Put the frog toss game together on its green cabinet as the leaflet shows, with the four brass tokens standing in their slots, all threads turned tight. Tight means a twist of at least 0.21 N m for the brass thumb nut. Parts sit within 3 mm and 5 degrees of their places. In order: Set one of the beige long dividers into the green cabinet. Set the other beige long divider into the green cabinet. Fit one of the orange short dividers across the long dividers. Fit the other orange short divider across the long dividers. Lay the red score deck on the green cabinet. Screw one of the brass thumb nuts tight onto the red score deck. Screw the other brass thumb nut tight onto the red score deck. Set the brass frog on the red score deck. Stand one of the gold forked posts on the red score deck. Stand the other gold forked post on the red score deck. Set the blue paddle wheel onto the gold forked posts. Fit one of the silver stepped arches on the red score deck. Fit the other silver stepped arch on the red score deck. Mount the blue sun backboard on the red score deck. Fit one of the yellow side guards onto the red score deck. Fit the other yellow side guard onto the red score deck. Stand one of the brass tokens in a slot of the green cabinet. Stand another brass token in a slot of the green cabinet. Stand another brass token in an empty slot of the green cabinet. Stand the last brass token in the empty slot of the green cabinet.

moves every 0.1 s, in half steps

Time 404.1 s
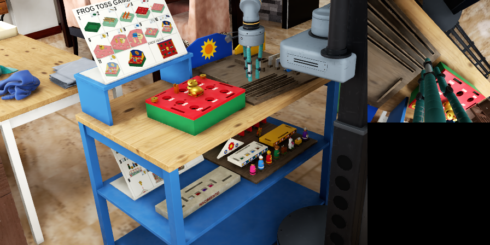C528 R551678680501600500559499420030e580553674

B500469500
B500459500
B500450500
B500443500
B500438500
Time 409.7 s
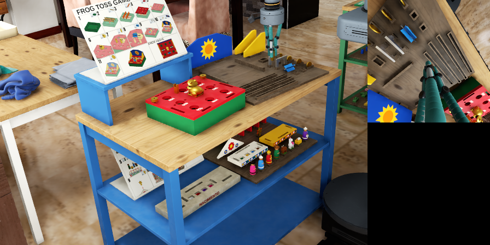C528 R577674729501600499565498424012e621562730

R399484476500494503500
R397484475500494503500
R399484473502494501500
R399484473
R400484474500496503500
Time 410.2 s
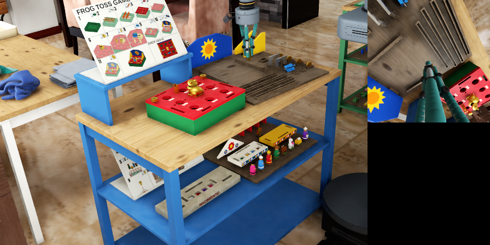C528 R549670723502600499569498428012e601569726

R402486476500494503500
R405484475500494503500
R413486477
R431490481502498501500
R462494490502498501500
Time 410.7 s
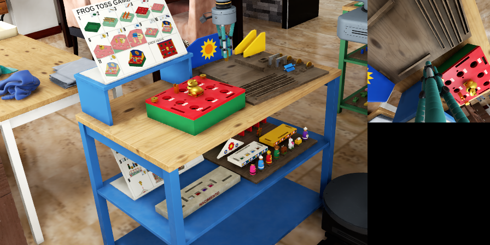C528 R526666716502600499572498430012e582577719

R486496499
hold
hold
B500501500
B500508500
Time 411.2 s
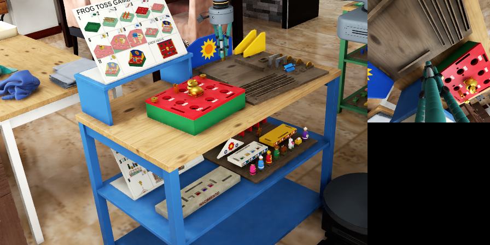C528 R524666716501600499572499431012e581578718

B500520500
B500534500
B500546500
B500555500
B500560500
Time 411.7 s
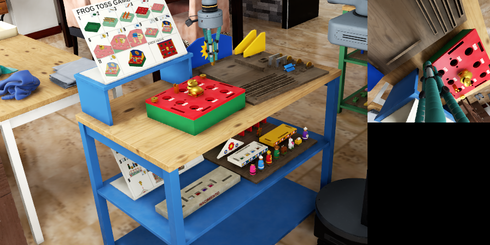C528 R510666703501600499572499431012e567578705

R500500500 B500561500
B500559500
B499554501
B499546501
B500534500
